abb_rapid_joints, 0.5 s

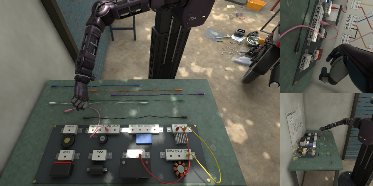R joints -60 71 37 74 27 3 -9, 342 -698 104, 32 -78 -54, 93 36 4, 9, tips 14 24 91, 15 55 91, 5 37 62, -8 34 56, -18 33 50. Torso joints 696. Base. Camera 704 -507 636, -54 17 -83, 31 95 0
MoveAbsJ [-59.7,71.0,36.7,74.2,27.0,3.3,-8.7], vmax, fine, tool0;
g_MoveTo 9.3;
Set_thumb [14.4,24.1,90.6];
Set_index [14.6,55.2,91.3];
Set_middle [5.3,36.8,62.0];
Set_ring [-8.2,33.7,55.7];
Set_little [-17.6,32.7,50.1];
Set_torso [696.3];
Set_base [0.0,0.0,0.0];

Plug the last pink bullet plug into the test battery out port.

MoveAbsJ [-42.7,75.4,15.6,55.6,33.6,-0.5,-1.7], vmax, fine, tool0;
Set_thumb [14.6,24.1,90.0];
Set_index [14.7,54.9,91.2];
Set_middle [5.3,37.1,61.9];
Set_ring [-8.3,33.7,54.9];
Set_little [-17.3,32.6,50.1];
Set_base [0.0,0.1,0.0];
